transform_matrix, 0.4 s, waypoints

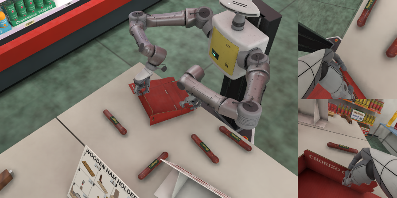R 614 -31 87, 1 26 -97, 99 -15 -2, 0, tips 21 56 119, 19 70 122, 7 48 68, -11 47 61. L 465 156 67, 56 -13 -82, 80 -20 57, 27, tips 15 -20 122, 17 -81 124, 7 -47 80, -11 -44 72. Base. Camera 1235 1050 1512, -33 -55 -76, -86 51 0
right matrix: 0.149 0.989 0.015 0.614 0.955 -0.147 0.257 -0.031 0.256 -0.024 -0.966 0.087; gripper: 0.000; thumb: 0.021 0.056 0.119; index: 0.019 0.070 0.122; middle: 0.007 0.048 0.068; ring: -0.011 0.047 0.061
left matrix: 0.237 0.797 0.556 0.465 0.972 -0.197 -0.132 0.156 0.004 0.571 -0.821 0.067; gripper: 0.027; thumb: 0.015 -0.020 0.122; index: 0.017 -0.081 0.124; middle: 0.007 -0.047 0.080; ring: -0.011 -0.044 0.072
base: 0.000 0.000 0.000

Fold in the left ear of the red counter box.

right matrix: 0.149 0.989 0.005 0.615 0.955 -0.145 0.260 -0.030 0.257 -0.034 -0.966 0.079; thumb: 0.022 0.071 0.110; index: 0.022 0.051 0.113
left matrix: 0.203 0.810 0.550 0.468 0.974 -0.110 -0.198 0.097 -0.100 0.576 -0.811 0.048; thumb: 0.014 -0.021 0.123; index: 0.016 -0.081 0.124; ring: -0.011 -0.044 0.071
